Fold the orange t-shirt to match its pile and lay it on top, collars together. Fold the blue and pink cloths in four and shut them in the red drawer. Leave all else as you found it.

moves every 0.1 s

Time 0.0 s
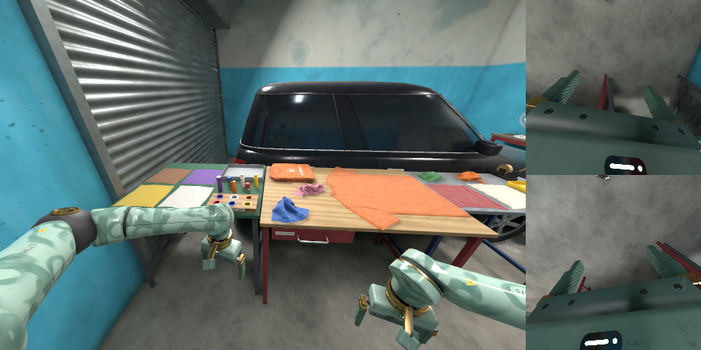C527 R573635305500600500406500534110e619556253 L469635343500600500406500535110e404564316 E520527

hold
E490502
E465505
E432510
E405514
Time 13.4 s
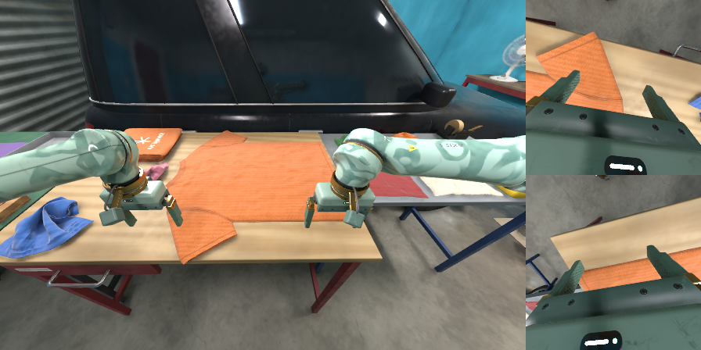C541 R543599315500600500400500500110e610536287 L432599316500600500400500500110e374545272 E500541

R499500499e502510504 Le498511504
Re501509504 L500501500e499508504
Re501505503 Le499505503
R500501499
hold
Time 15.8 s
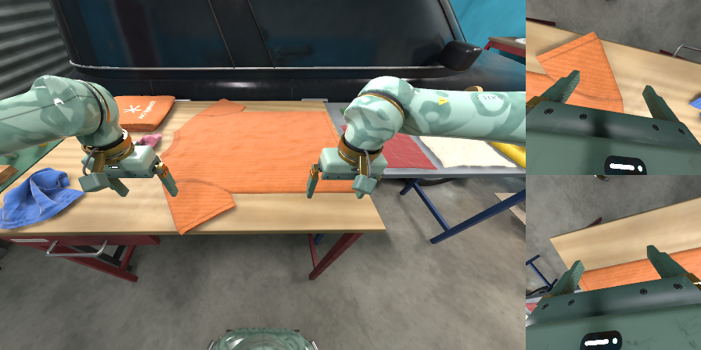C549 R542590312499600499400499501110e610530286 L432589314500600500400500501110e373539271 E500549

R496499495497506504500
R494499492496509506500e503499497
R492499490494511507500e505498496
R489497489493514509500e505498495
R486495488491517510500e506502495
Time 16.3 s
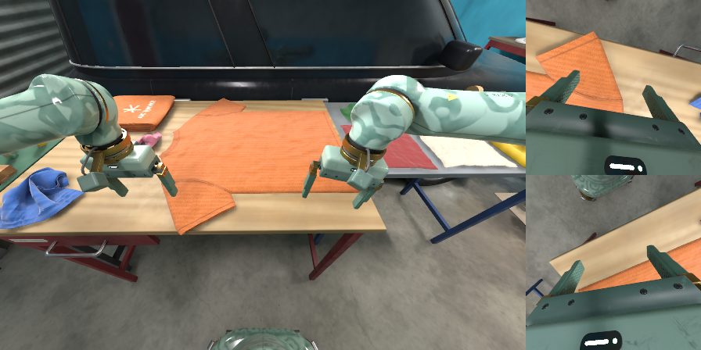C549 R538589308485599491403488522110e612530284 L432589314500600500400500501110e373539271 E500549

R485493487488520512500e506501494
R482491486486524513500e509502492
R480487487483527514500e509500491
R477483488480530515500e509501491
R476478491477533516500e511502489
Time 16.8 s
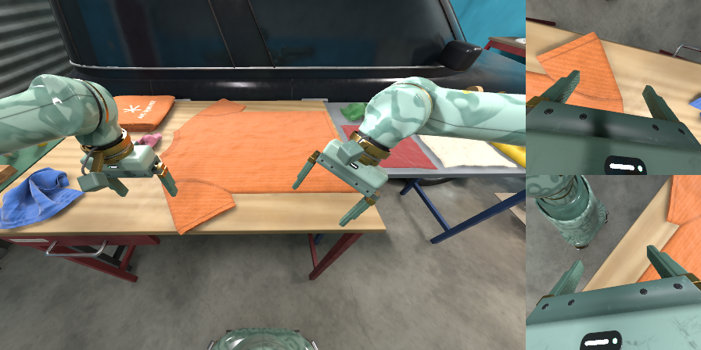C549 R527582302454586478430480568110e616530281 L432589314500600500400500501110e373539271 E500549

R476474494474535517500e511502488
R476468499470537517500e512502487
R477463506466539518500e511502487
R481459513462541519500e511503486
R486457521458542519500e512503485
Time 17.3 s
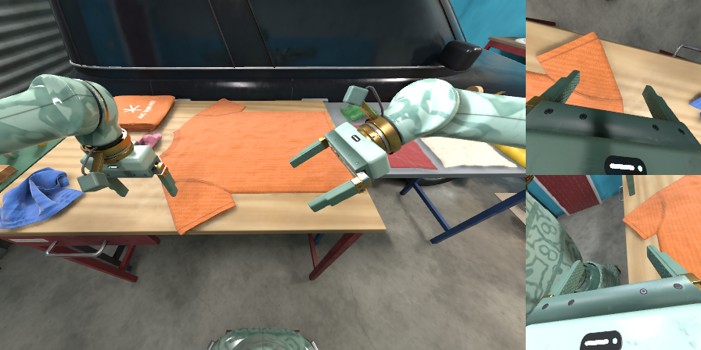C549 R516564305416552483493521597110e622530274 L432589314500600500400500501110e373539271 E500549

R493455530454542521500e512504484
R501455538450542523500e512503483
R510459544447541524500e511504483
R520466550445540526500e511506483
R529472554444539529500e510503483
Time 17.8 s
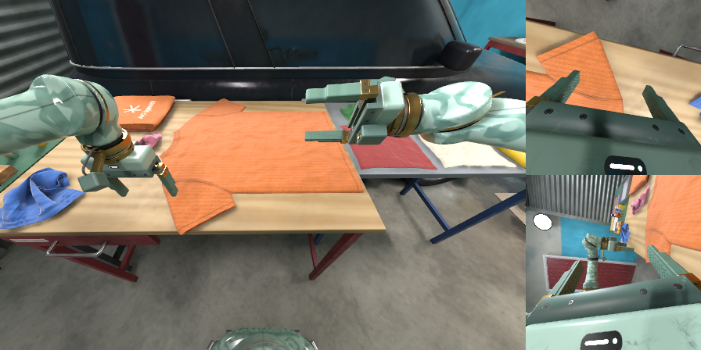C549 R521544327404512524519594529110e627532266 L432589314500600500400500501110e373539271 E500549

R535481557444538531500e508505487
R535487558447537531500
R531496556450535530500 L500500499
R524502552454533527500
R516510546457531524500
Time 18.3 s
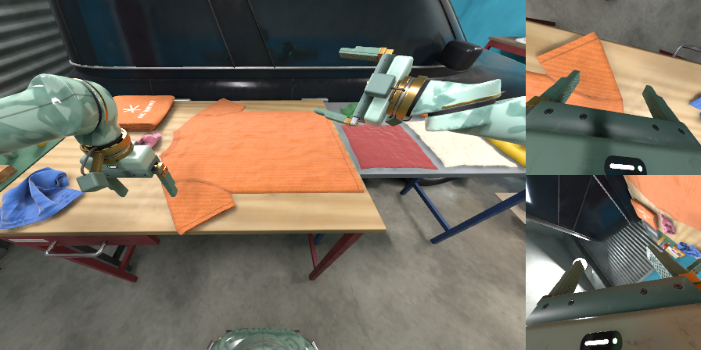C549 R536540355430511571459575448110e628531265 L432589313500600500400500501110e373539271 E500549

R511517538459530521500e485495523
R508524528459529519500e484496523
R506528516460527517500e482495523
R503531505462526514500e483495521
R503533496464525510500e484497519
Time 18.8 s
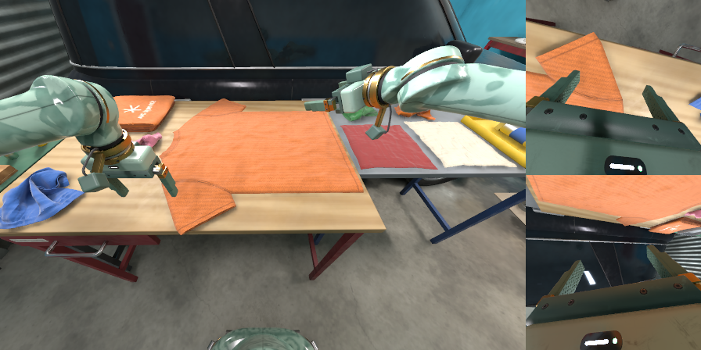C549 R540554365460549578416513448110e620529276 L432589314500600500400500501110e373539271 E500549

R507535489465523506500e484497517
R515536483467522502500e488497512
R523536479469520498500e492499508
R529536476471517495500e496503505
R532534474472514494500e499505502
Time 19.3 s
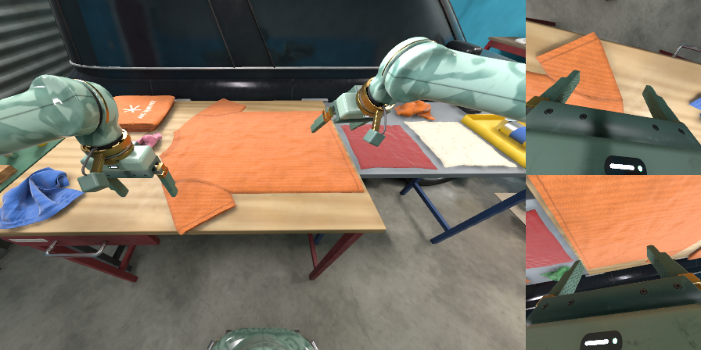C549 R550573355484586549402492482110e615529282 L432589313500600500400500501110e373539271 E500549

R533529473474511494500e501504500
R531523472477508494500e501502499
R527519473479507494500e501505500
R523515476482505495500e501505500
R519512479484503496500e501504500
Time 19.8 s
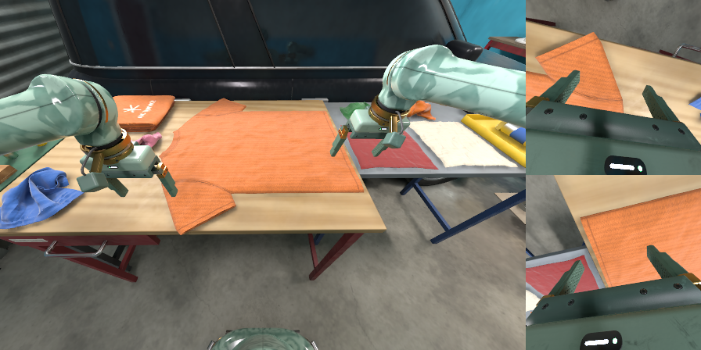C549 R564584342497599515400497497110e616531281 L432589313500600500400500501110e373539271 E500549

R516507483487502497500e501501499
R512505485490502497500e500501500
R509503489493502498500e500501500
R505502493495501499500
R503501496
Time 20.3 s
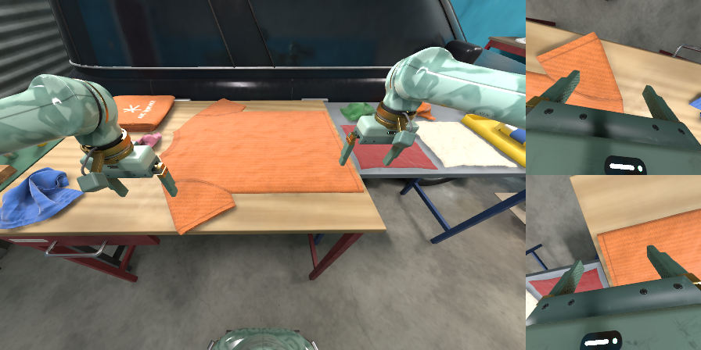C549 R569586336500600500400500500110e616532281 L432589313500600500400500501110e373539271 E500549

hold
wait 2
L500499499
R499499498 L499499498 B502499500
R499499496 L499499496 B504499500
R499500494 L499500494 B506498500
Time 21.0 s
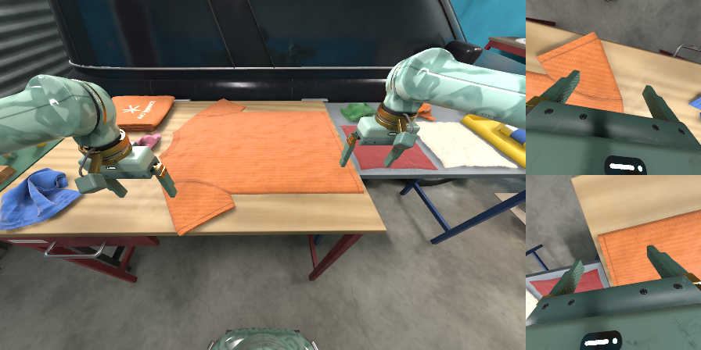C549 R569586335500600500400500500110e617532280 L432589313500600500400500501110e372539270 E500549

R498500492 L498500492 B507498500
R497499489 L497500490 B509497501
R497499488 L497499488 B511497501
R497499487 L497500487 B513496501
R496500486499500500500 L496500487 B514496500
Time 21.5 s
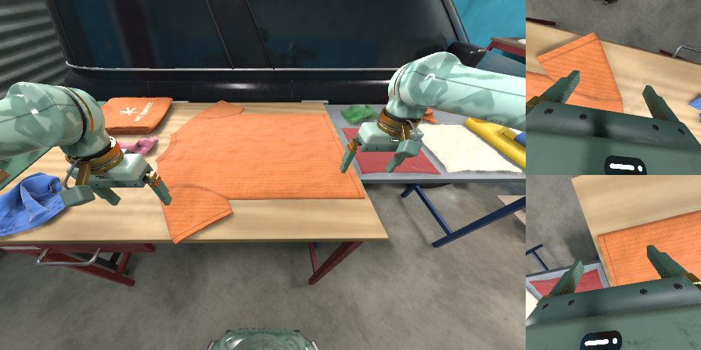C549 R567586329500600501400500500110e618532277 L430589307500600500400500501110e370539266 E500549

R496500485 L496499486 B515495500
R496500484 L496499484 B515495501
R496499484 L496500484 B515495501
R495499483 L496500484 B516495501
R495499483 L496499484 B516495501
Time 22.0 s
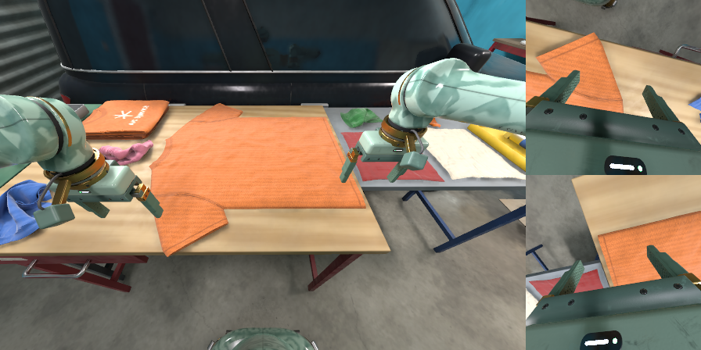C549 R565586321500600500400500500110e621531275 L428589299500600500400500501110e367539260 E500549

R496500485 L496499485 B515495501
R496500485 L496500486500501500500 B514496500
R496499486 L496500487 B513496500
R497499488 L496500488 B512496501
R497500489 L497500489 B511496501
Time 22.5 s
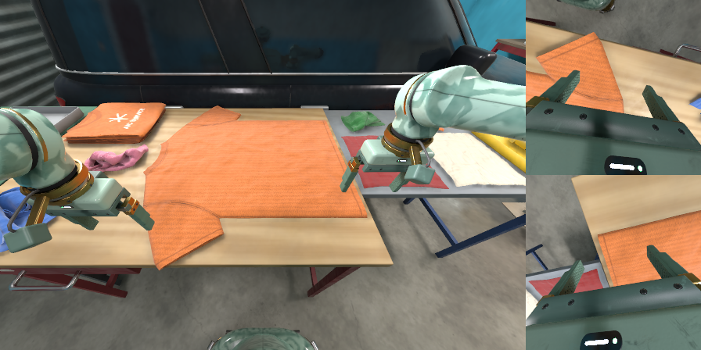C549 R563586314500600500400500500110e622531272 L426589292500600500400500502110e364539253 E500549

R498500490 L498499491 B509497500
R498499492 L498499493 B507498500
R499499494 L498499494 B505499500
B503499500
hold
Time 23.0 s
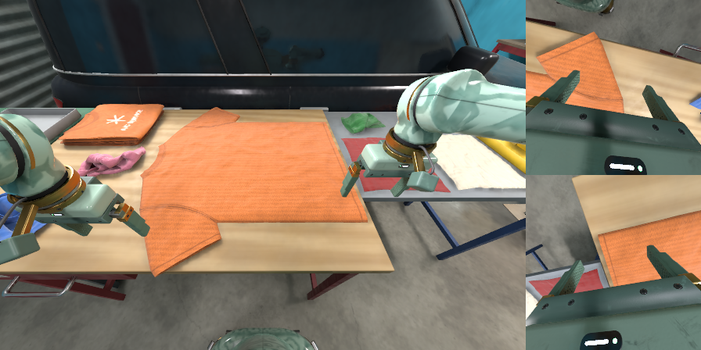C549 R562586311500600500400500500110e623531272 L425589290500600500400500501110e363538251 E500549

hold
R499499499 L500500499
hold
hold
hold
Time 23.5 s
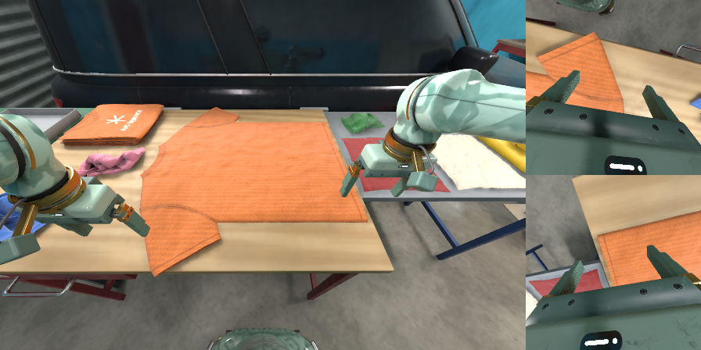C549 R562586311500600500400500500110e623530272 L425589290500600500400500501110e363539251 E500549

R500508499500500500483 L512507499500500500483
R500517499500500500466 L524514499500500500466
R501521500 L530518499
R500521500500500500483 L530518500500499500483
R500520499 L529517499
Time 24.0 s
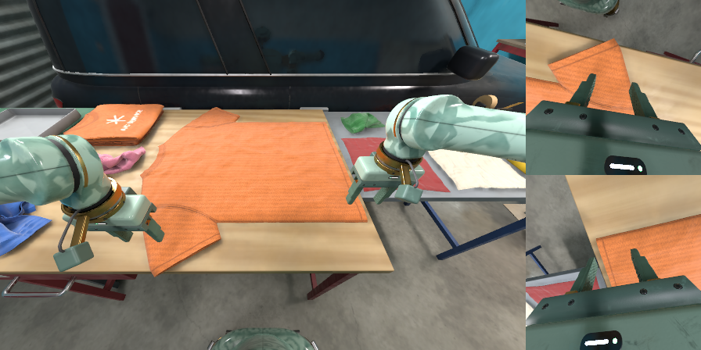C549 R562595311500600499400500500059e623534273 L437597289500600500400500501059e368541263 E500549

R500520499501501500483 L529517498500500500483
R500520499 L530517497
R500519499 L528516498
R500512499 L517510499501500499500
L506503499
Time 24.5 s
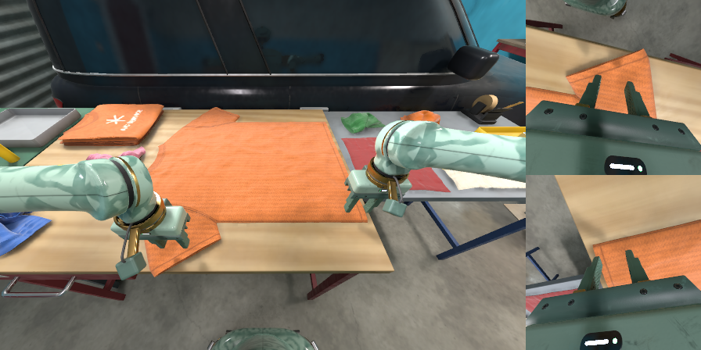C549 R562604311500600500400500501042e623539273 L450604288500600500400500501042e378546277 E500549

hold
hold
L500500500
hold
R500504499 L500505500
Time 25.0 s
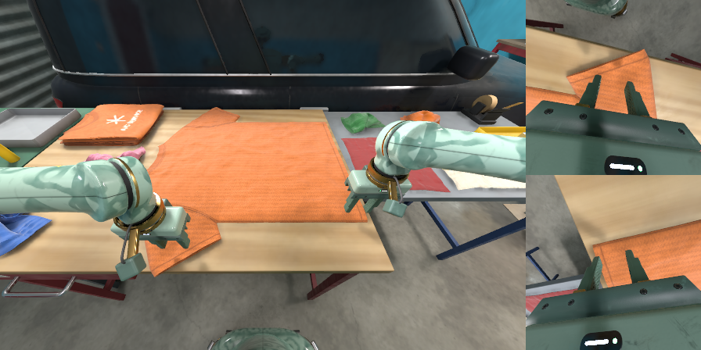C549 R562604311500600500400500501042e623539273 L450604288500600500400500501042e378546277 E500549

R500513498 L500513499
R500519498 L500518500
R500517499 L500517500
R500513499 L500513499
R500509499 L500509499
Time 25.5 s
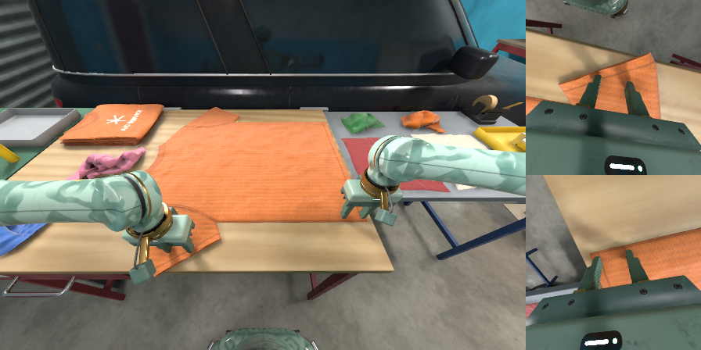C549 R562612310500600500400500501042e623543273 L450612288500600500400500501042e378551277 E500549

R500507500 L500507500
R500505500 L500505500
R500504499 L500503500
L500503500
hold
R500505500
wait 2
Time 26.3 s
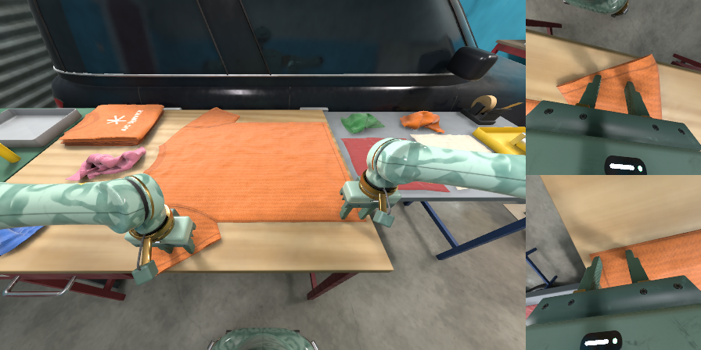C549 R562613311500600501400500501042e623544274 L450613289500600501400500501042e378552277 E500549

R500503500499500500495 L500502500499500500495
R500502500499500500490 L500502500499500500490
hold
R500502499500500500494 L500502500500500500494
hold
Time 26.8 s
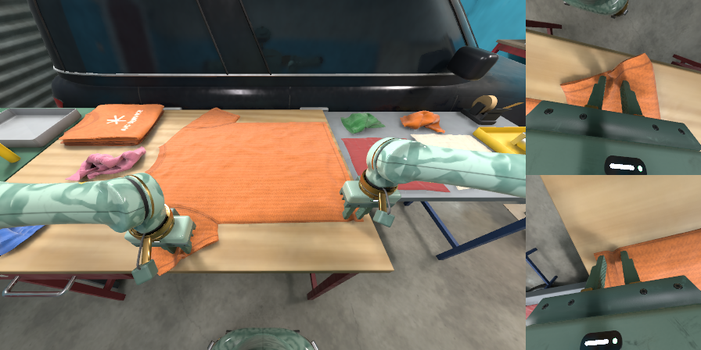C549 R562613311501600501400500501026e622544274 L450613289500600500400500501026e378552277 E500549

hold
R500502499499500501495 L499502500500499501495
hold
R501502499500500500500 L500502499500500500500
hold
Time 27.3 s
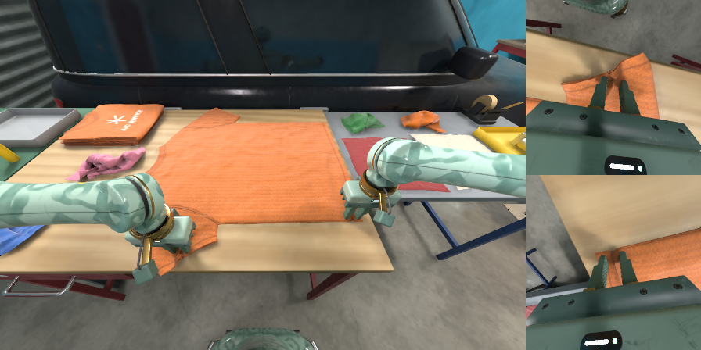C549 R562613311500600501400500501021e623544274 L450613288500600500400500501021e378552277 E500549

R500502499500500500495 L500502500500500500495
hold
hold
hold
R501502499499500500494 L500502499500500500495
hold
